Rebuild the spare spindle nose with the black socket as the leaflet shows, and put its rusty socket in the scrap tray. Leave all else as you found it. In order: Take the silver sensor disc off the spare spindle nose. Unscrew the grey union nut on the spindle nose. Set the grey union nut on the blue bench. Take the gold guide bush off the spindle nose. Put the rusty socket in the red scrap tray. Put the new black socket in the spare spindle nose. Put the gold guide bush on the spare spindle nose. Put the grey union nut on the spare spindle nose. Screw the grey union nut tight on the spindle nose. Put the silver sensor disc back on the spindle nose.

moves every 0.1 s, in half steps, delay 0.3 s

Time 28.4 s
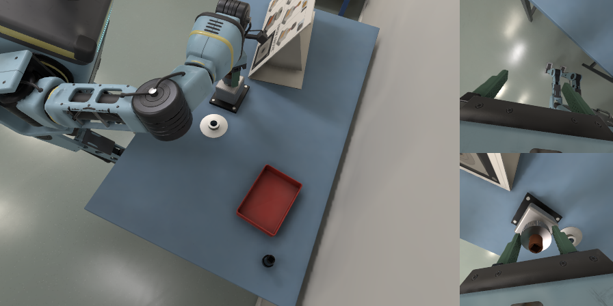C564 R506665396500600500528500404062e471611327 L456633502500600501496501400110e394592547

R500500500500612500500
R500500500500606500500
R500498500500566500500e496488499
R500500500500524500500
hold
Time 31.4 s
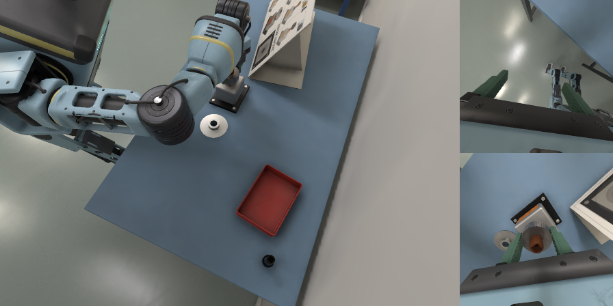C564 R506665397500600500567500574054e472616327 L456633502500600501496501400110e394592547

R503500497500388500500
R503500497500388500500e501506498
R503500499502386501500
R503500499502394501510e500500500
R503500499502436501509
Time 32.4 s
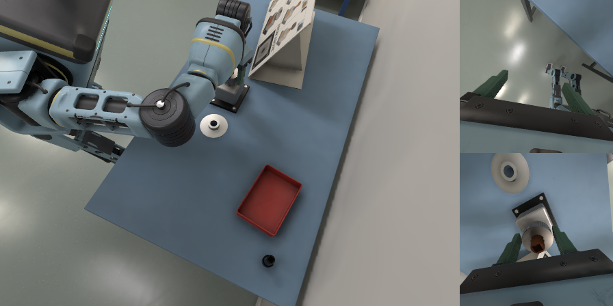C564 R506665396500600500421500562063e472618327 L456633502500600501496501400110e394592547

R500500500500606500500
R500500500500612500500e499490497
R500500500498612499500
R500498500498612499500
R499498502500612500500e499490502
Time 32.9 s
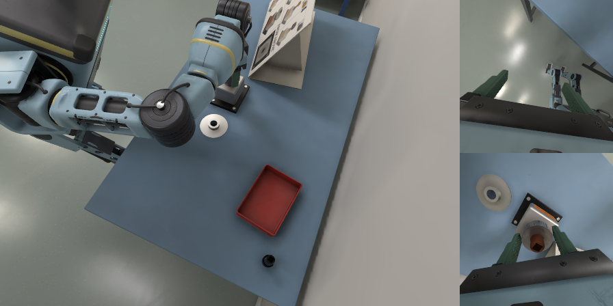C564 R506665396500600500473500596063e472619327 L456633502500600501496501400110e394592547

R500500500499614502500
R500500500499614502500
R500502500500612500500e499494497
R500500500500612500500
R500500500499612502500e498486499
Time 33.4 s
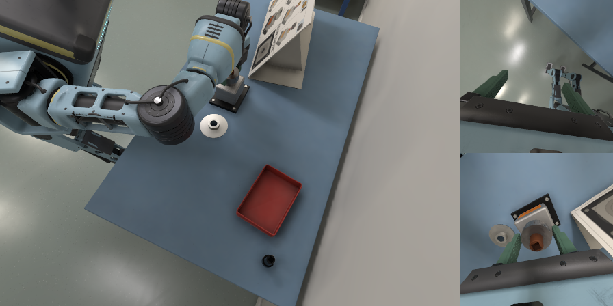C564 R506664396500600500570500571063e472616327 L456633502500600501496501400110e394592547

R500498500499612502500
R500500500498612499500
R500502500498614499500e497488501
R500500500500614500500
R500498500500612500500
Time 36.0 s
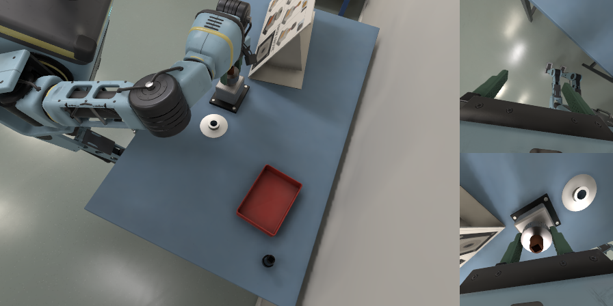C564 R506665397500600500442500419054e471608327 L456633502500600501496501400110e394592547

R499498497502386501500e501510496
R499498497502388501500
R499500497502388501500e501510496
R499498497502388501500
R499500497502388501500
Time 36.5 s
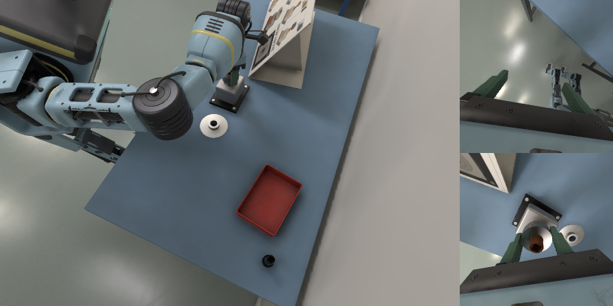C564 R506664397500600499541500409054e471611327 L456633503500600501496501400110e394592547

R499500496502388501500e503508497
R501500496502386501500
R501500496500386500500
R501500496500388500500e501508498
R501500496500388500500
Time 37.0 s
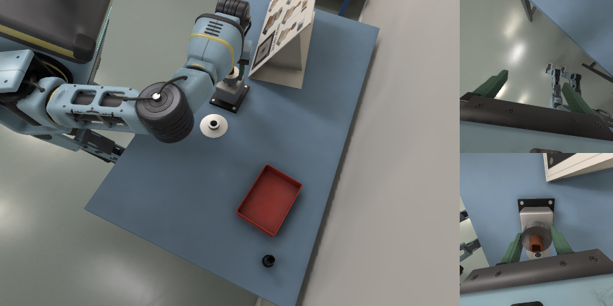C564 R506664397500600500599500489054e472614327 L456633502500600501496501400110e394592547

R501500496500388500500e501506498
R501500496500388500500
R503500497500388500500e500502500
R503500497502388501500
R503500499502388501500
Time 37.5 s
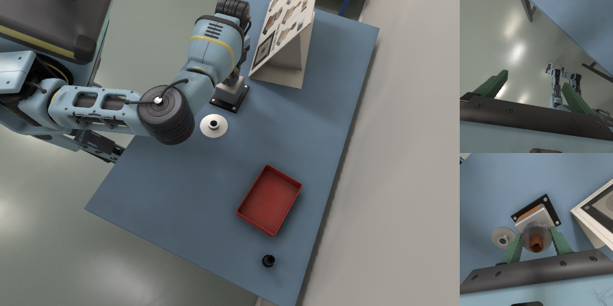C564 R506664397500600500559500580054e472616327 L456633502500600501496501400110e394593547

R503500499501386498500e501508498
R503500499501386498500
R503498499501396498500e500500500
R503496499500434500500
R501494498
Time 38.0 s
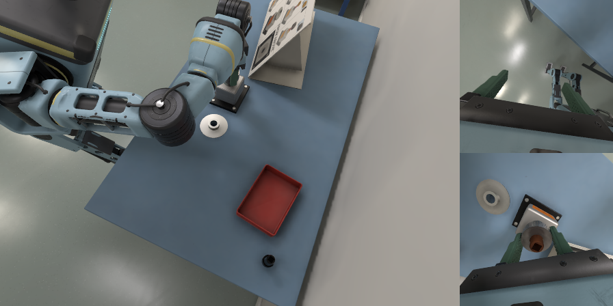C564 R506664397500600500460500592054e473618327 L456633502500600501496501400110e394593547

R500496500500496500500
hold
hold
hold
R500486500
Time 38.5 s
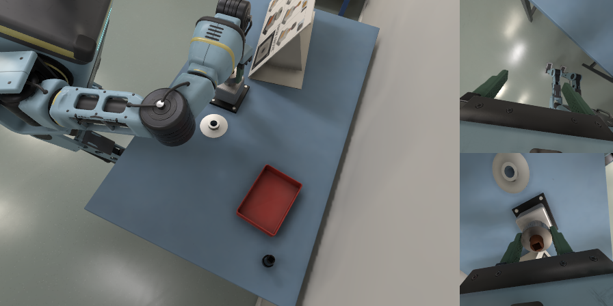C564 R506664396499600500421500561054e473618327 L456633502500600501496501400110e394592547

R500472500
R500454500
R500440500
R503432499
R505440497500504500500
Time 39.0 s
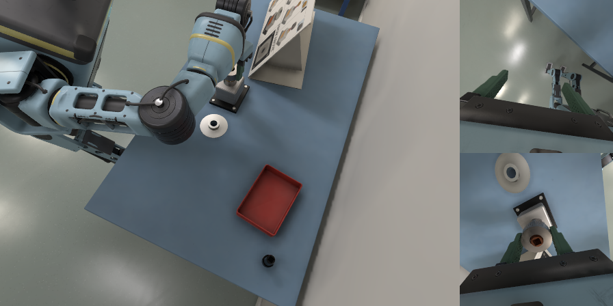C564 R506660396500600500421500561054e472617327 L456633502500600501496501400110e394592547

R513462485500512500500e494476498
R524488472500520500500e496490488
R538520456500530500500e496508475
R547544446500538500500
R554562438500542500500
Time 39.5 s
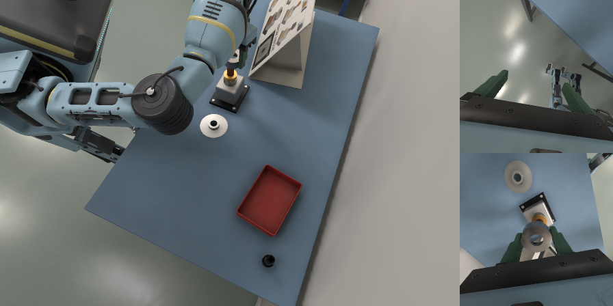C564 R508646394500600500424500565054e471610329 L456633502500600501496501400110e394592547

R556560439501544498500
R554564438498546499500
R554562440498544499500
R544562449500536500500
R534564461501526498500e501524492
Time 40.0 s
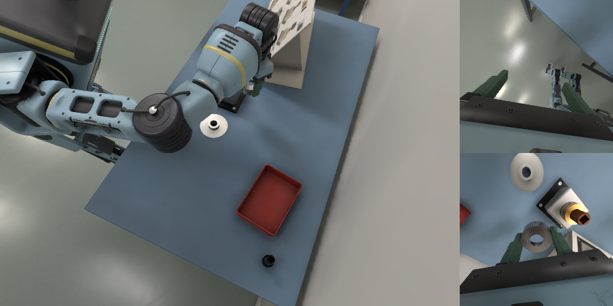C564 R521659379500600500453500588054e471616322 L456633502500600501496501400110e394592547

R523568474499518497500
R513566485500510500500
R504564495500506500500
R501552498
R500536500
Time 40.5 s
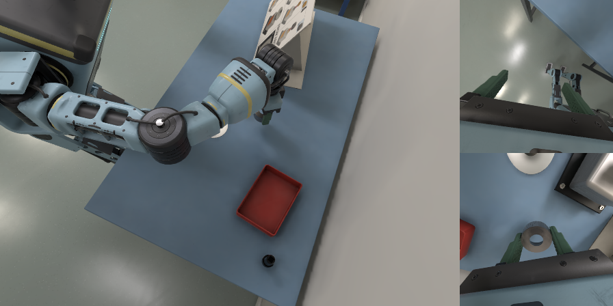C564 R531677368500600500478500598054e471624319 L456633502500600501496501400110e394592547

R500522500
R500508500
hold
hold
R500502500500500500510
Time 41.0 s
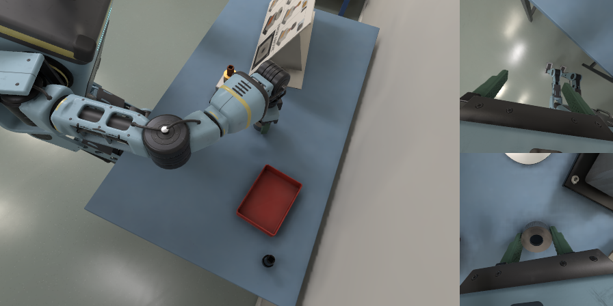C564 R531688368500600500480500598054e471630319 L456633502500600501496501400110e394592547

R500500500500500500514
hold
R499496502
R500484500
R497470501502500501491
R491446508500508500500
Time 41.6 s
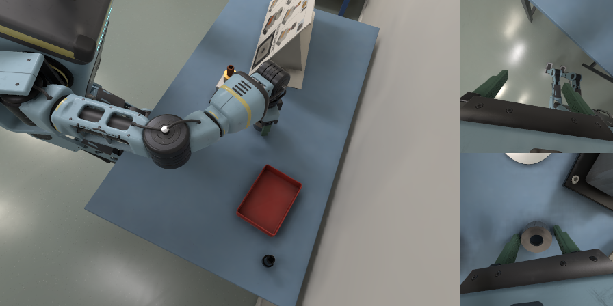C564 R531688368500600500480500598068e471631319 L456633502500600501496501400110e394592547

R482428522500522500500e501458503
R464428545500546500500
R446438562499568502500
R436446571499578502500
R434446571500580500500e504466520
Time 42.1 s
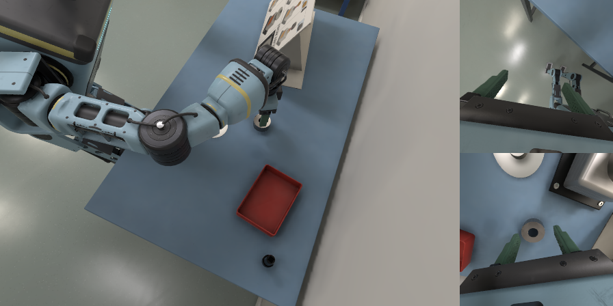C564 R529675371501600500492500600068e471625319 L456633502500600501496501400110e394592547

R437450570499578502500e503466524
R440454566499574502500e503468528
R453478554501560503500e503480522
R466506537500542500500e503494518
R484526518500524500500e504512508
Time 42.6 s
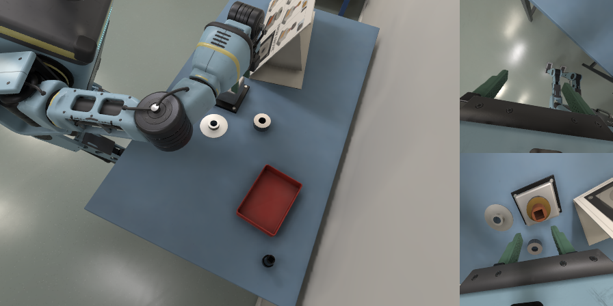C564 R512661390500600500558500581059e471616323 L456633502500600501496501400110e394593547

R496530507
R500520500
hold
hold
hold
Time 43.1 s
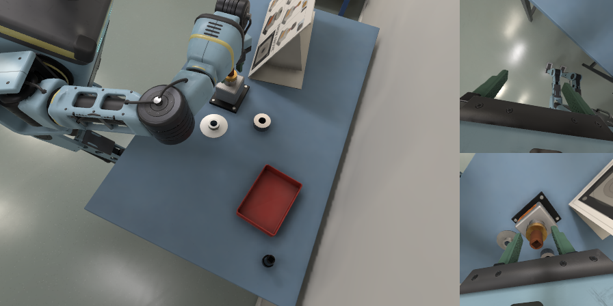C564 R506663397501600500578500563059e472616327 L456633502500600501496501400110e394592547

R500500500499500502492
hold
R499500502500500500500
hold
R500500500500500500484
hold
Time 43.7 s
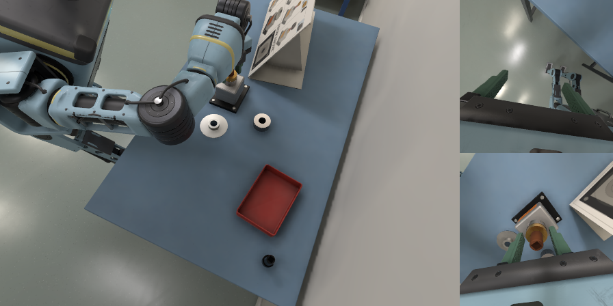C564 R506664397500600500578500563051e472616327 L456633502500600501496501400110e394592547

R500500500
hold
R500494500500500500492
R500482500
R500462500
R500446500
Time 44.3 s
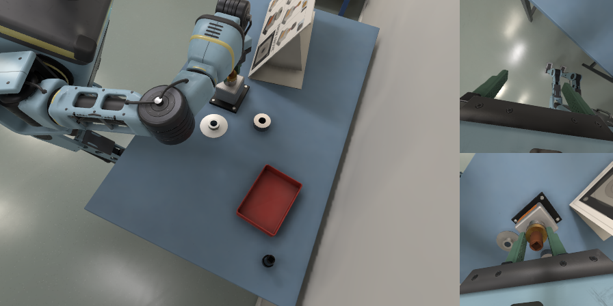C564 R506664397500600500578500563041e472616327 L456633502500600501496501400110e394592547

R499436502
R499434504500504500500e493462508
R492448510500514500500
R482472522500528500500
R471506537500548500500
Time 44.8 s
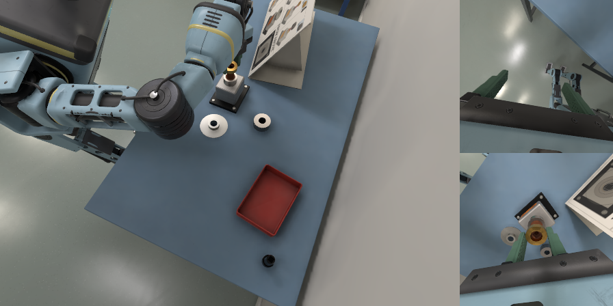C564 R506653397500600500578500563040e472611328 L456633502500600501496501400110e394592547

R460532550500568500500
R451552559499582502500e506508532
R445558564499588502500e506508538
R445560564500588500500e506508544
R448562561500586500500e506510546
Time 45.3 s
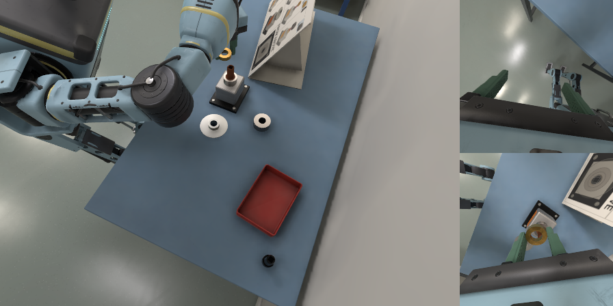C564 R500649404500600500595500532040e472607333 L456633502500600501496501400110e394592547

R458564551500572500500
R468568538500554500500
R480568523502534501500
R489570513502520501500
R496568507500510500500
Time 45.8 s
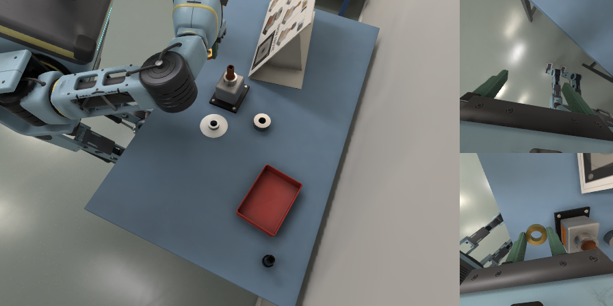C564 R486666420500600499590500457040e473610344 L456633502500600501496501400110e394592547

R497562503e503528509
R500546500
R501530498
R501516498
hold
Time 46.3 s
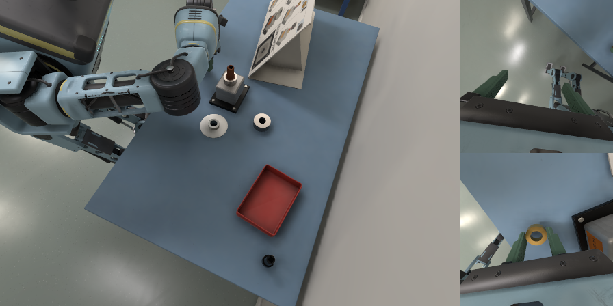C564 R483684424500600500581500442040e475619348 L456633502500600501496501400110e394592547

hold
R500502500500500500510
R500500500500500500515
hold
hold
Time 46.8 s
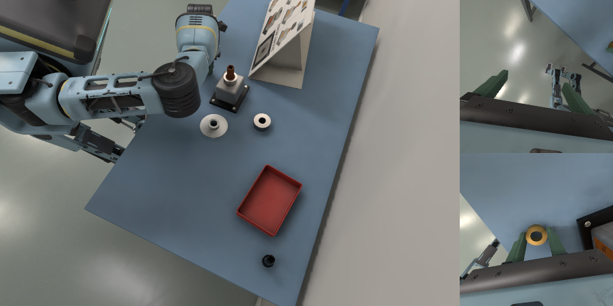C564 R483688424500600500581500442040e475621348 L456633502500600501496501400110e394592547

hold
R501498498
R501488498
R500470500
R500444500
R503422499500502500489e495454496
R510408489500514500500
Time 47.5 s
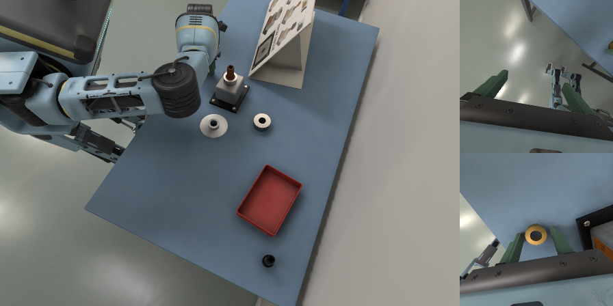C564 R483687424500600500581500442055e475621347 L456633502500600501496501400110e394592547

R520404477500528500500
R535416459499548502500
R549430442499566502500e489458458
R556440434500576500500e487462451
R557444430500578500500e485464455
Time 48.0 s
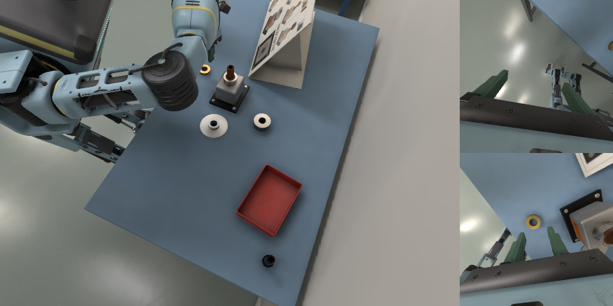C564 R485667421500600500575500434044e473610344 L456633502500600501496501400110e394592547

R556452432500578500500
R552458437498572499500
R539486452497556501500
R528518467500538500500
R515548482500520500500
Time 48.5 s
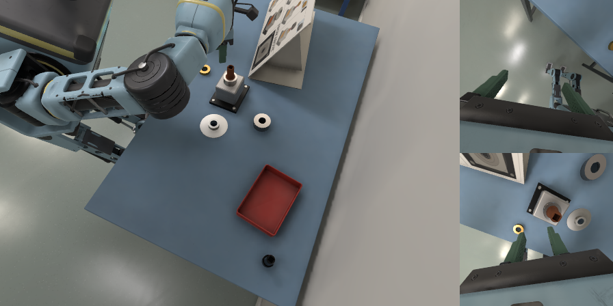C564 R499650404500600501516501401044e470601333 L456633502500600501496501400110e394592547

R504560493
R500554500
R499538502500500500500e503510499
R500520500e500500500
hold
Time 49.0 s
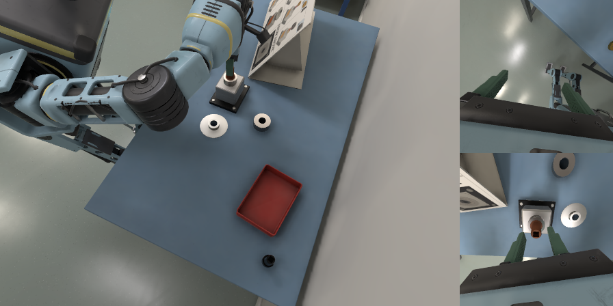C564 R506656396500600500485500401044e470604328 L456633502500600501496501400110e394592547

hold
hold
R500500500500500500472
hold
hold
hold
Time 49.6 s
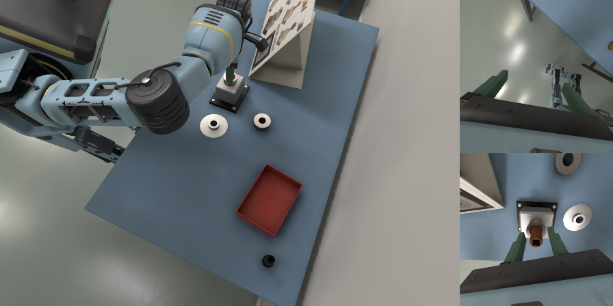C564 R506661397500600500485500401044e470605328 L456633502500600501496501400110e394592547

hold
hold
R500492500500500500492
R500478500
R500458500
R500442500
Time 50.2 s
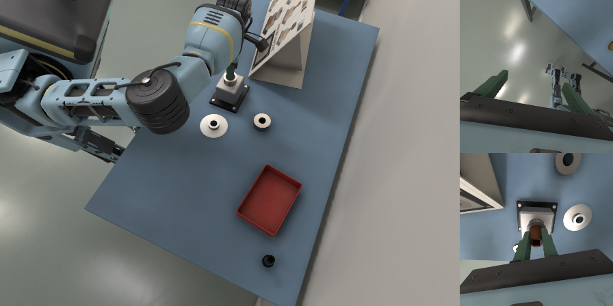C564 R506661397500600500485500401022e470605328 L456633502500600501496501400110e394592547

R502438488500502500500
R506448470500504500500
R513472443500506500500
R517496417500510500500e484500442
R520514401500512500500e479508430
